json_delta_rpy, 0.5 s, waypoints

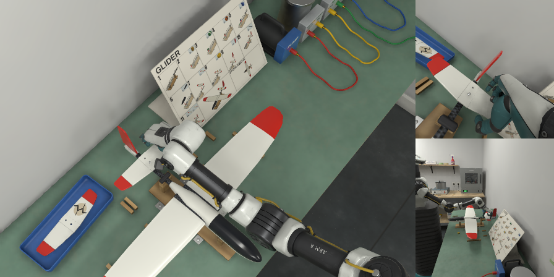R 669 -325 118, -1 4 -100, 99 -13 -2, 41, tips 15 8 117, 15 85 119, 6 44 74, -10 40 65, -22 39 59. Base. Camera 293 131 1441, 18 -39 -90, -87 -48 3

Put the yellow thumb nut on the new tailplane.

{"arm": {"position": {"x": -21.7, "y": 4.1, "z": 41.4}, "rotation": {"roll": -2.1, "pitch": -0.4, "yaw": -4.2}, "thumb": {"thumb_x": 0.4, "thumb_y": 0.2, "thumb_z": -0.2}, "index": {"index_x": 0.0, "index_y": -0.1, "index_z": 0.0}, "ring": {"ring_x": -0.1, "ring_y": 0.2, "ring_z": 0.5}, "little": {"little_x": 0.1, "little_y": 0.1, "little_z": 0.6}}}
